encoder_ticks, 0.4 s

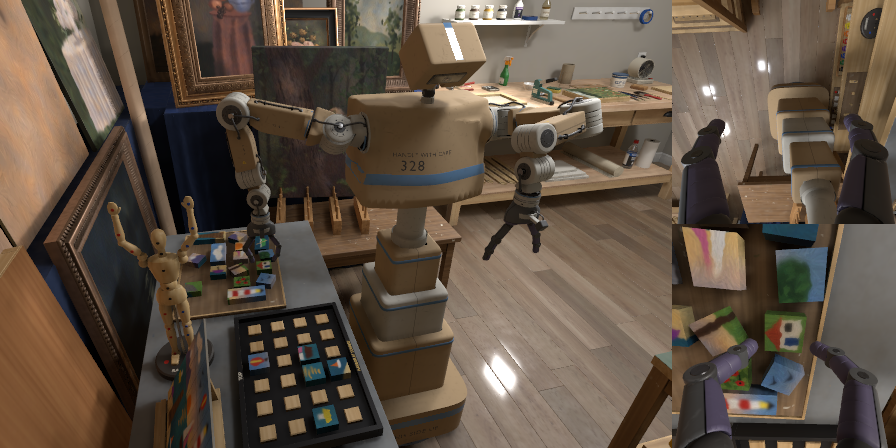R joints 43 114 -134 123 0 -16 -15, -41 -514 806, 0 -1 -100, 3 100 -1, 57, tips 0 -37 146, 0 37 147. L joints 110 7 -101 88 -82 20 -100, 395 104 1023, 0 0 -100, 0 -100 0, 126, tips 0 75 146, 0 -74 147. Torso joints 534. Base. Camera 1184 -592 1648, -83 23 -50, 25 97 2
2535,3345,522,3453,2047,1862,1878,57,0,-37,146,0,37,147,3304,2130,898,3044,1111,2273,908,126,0,75,146,0,-74,147,534,0,0,2048

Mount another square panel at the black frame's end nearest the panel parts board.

2536,3347,511,3445,2057,1873,1883,58,0,-37,146,0,37,147,3304,2130,898,3045,1111,2273,908,126,0,75,146,0,-74,147,534,0,0,2048
